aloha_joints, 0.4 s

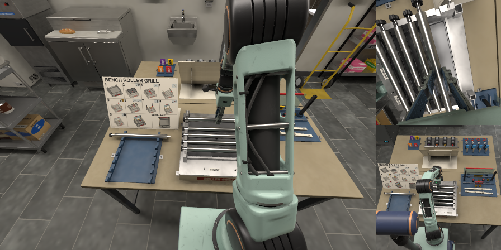R joints -17 33 -20 102 15 49 79, 522 12 153, -1 1 -100, 100 2 -1, 24. Torso joints 441. Base. Head 3 50. Camera -2 138 716, 64 3 -76, 5 -100 0
[-0.289, 0.571, -0.348, 1.778, 0.256, 0.847, 1.374, 0.17, 0.441, 0.000, 0.000, 0.000, 0.052, 0.869]

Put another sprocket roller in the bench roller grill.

[-0.293, 0.586, -0.350, 1.783, 0.258, 0.826, 1.384, 0.10, 0.441, 0.000, 0.000, 0.000, 0.053, 0.869]
